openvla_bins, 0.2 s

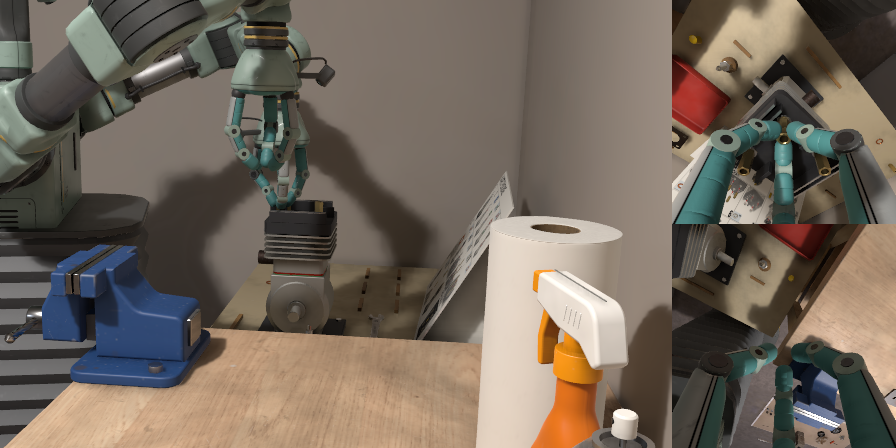R -99 -90 1123, -3 98 21, -10 20 -97, 16, tips 0 -16 147, 14 9 147, -14 8 146. L -92 -41 1360, -2 98 21, -93 -9 34, 7, tips 0 12 146, 10 -5 146, -10 -6 145. Base. Camera 494, 3 -98 -21

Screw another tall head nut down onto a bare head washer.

128 128 128 128 128 128 29 128 128 128 128 128 128 128 128 128 128 128 128 128 112 125 14 128 136 131 139 122 134 118 121 133 128 128 128
